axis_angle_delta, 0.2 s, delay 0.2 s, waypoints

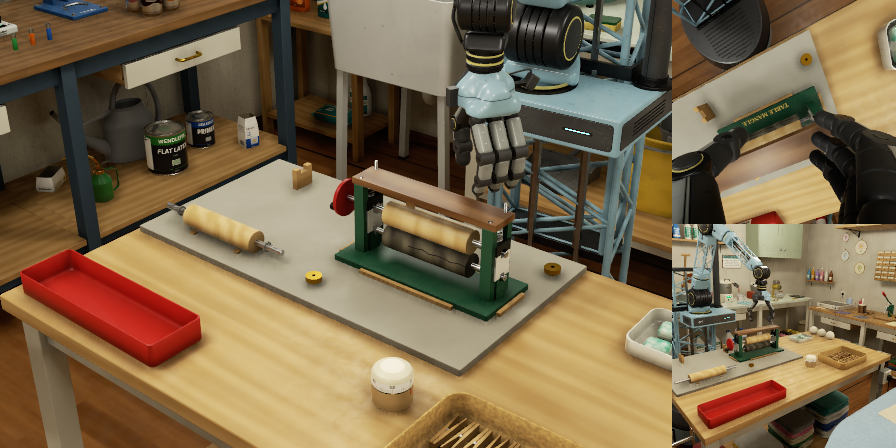R 576 157 222, 0 0 -100, 52 86 0, 85, tips 0 -61 176, 30 48 178, 0 48 178, -30 49 178. Base. Camera 1923 916 936, -69 -55 -47, -61 79 -2

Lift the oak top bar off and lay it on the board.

position: 3.1 -4.0 0.0; rotation: -0.01 -0.01 -1.00 35.9; gripper: 6.8; thumb: 0.0 1.3 0.0; index: 0.0 -0.7 0.0; middle: 0.0 -0.7 0.0; ring: 0.0 -0.7 0.0
